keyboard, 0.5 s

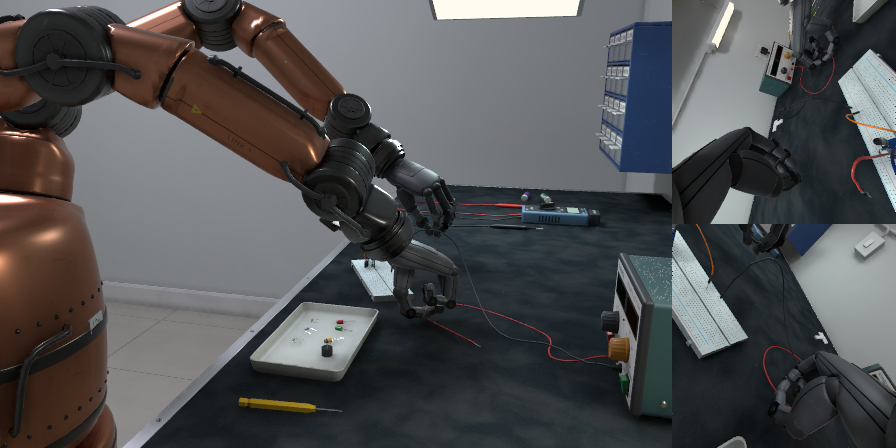R 110 298 718, 6 100 0, 95 -5 30, 0, tips 15 32 90, 16 42 91, 6 37 58, -9 35 51. L 148 237 930, 38 92 8, -65 20 73, 4, tips 13 -31 104, 18 -48 105, 3 -48 105, -11 -48 102. Camera 301, 0 24 97, 100 1 0

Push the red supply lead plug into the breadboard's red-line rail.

R> d3 f3 w30 e9
